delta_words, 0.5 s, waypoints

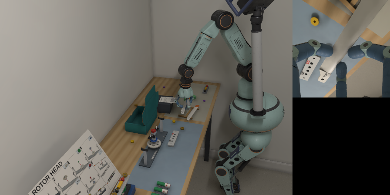R 195 926 1518, 0 100 0, 95 0 -32, 25, tips 0 -23 133, 17 10 131, -17 10 131. Base. Camera 1040, -3 48 88, 100 6 0

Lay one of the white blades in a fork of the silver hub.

R left 95 up 35 near 102 ccw 1 close 14t500502498i499498499m501498499 B500500500
